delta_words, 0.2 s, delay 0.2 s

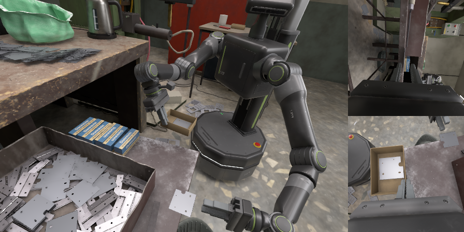R 3 429 564, 39 90 -18, -43 0 -90, 2. L 150 530 278, -97 2 25, -1 -100 2, 24. Camera 538, 5 58 82, 100 -9 0

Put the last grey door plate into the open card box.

R right 0 tipaway 0 close 1 L left 7 down 7 near 2 tipaway 1 ccw 2 tipleft 1
